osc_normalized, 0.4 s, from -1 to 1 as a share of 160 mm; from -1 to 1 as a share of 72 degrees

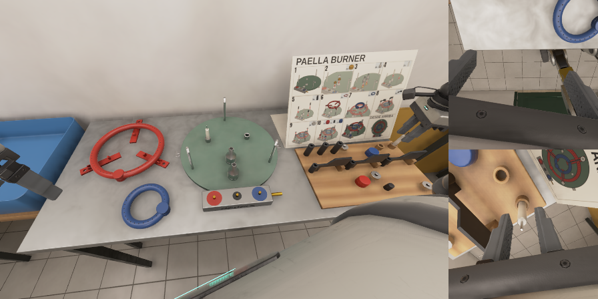R 247 -744 924, 0 0 -100, 81 -59 0, 29. L 366 254 1066, 0 0 -100, -50 -87 0, 110. Base. Head -22 52. Camera 110 -28 1340, 58 -23 -78, -37 -93 0

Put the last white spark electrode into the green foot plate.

[0.000, 0.000, -0.088, 0.000, 0.000, 0.000, 0.47, 0.000, 0.000, 0.000, 0.000, 0.000, 0.000, -1.00, 0.000, 0.000, 0.000, 0.000, 0.000]
